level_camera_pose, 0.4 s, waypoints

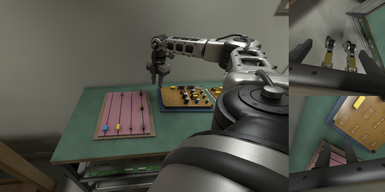R 66 376 558, 0 100 0, 76 0 -65, 30. L -339 253 51, 0 100 0, 64 0 77, 110. Base. Head -50 40. Camera 1275, 0 64 77, 100 0 0
R516594390500600500576500435030 L415563263500600500564500577110 B500500500 E500500

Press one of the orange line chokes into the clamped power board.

R500596387500600500599500490030
